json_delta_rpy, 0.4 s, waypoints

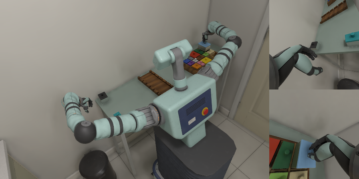R 493 -700 129, -1 1 -100, 87 -50 -2, 6, tips 13 28 104, 20 48 105, 5 46 104. L 457 418 139, 0 0 -100, -70 71 0, 35, tips 13 -15 104, 20 -63 105, 5 -64 105. Base. Camera -398 525 978, 65 -34 -68, -56 -82 -13

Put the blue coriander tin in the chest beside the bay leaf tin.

{"right": {"position": {"x": 2.4, "y": -1.6, "z": -15.0}, "rotation": {"roll": -1.0, "pitch": 1.7, "yaw": 0.0}, "grip": 0.00, "thumb": {"thumb_x": 1.7, "thumb_y": 13.5, "thumb_z": -4.4}, "index": {"index_x": -1.8, "index_y": -9.4, "index_z": -3.8}, "middle": {"middle_x": -0.3, "middle_y": -6.1, "middle_z": -3.0}}, "left": {"position": {"x": 0.1, "y": 0.0, "z": 0.0}, "rotation": {"roll": -0.1, "pitch": 0.0, "yaw": 0.0}, "grip": 0.45, "thumb": {"thumb_x": 0.2, "thumb_y": 0.2, "thumb_z": 0.6}, "index": {"index_x": 0.0, "index_y": 0.4, "index_z": 0.0}, "middle": {"middle_x": 0.0, "middle_y": 0.1, "middle_z": 0.0}}, "base": {"forward": -0.1, "left": -0.1, "turn_left": 0.0}}
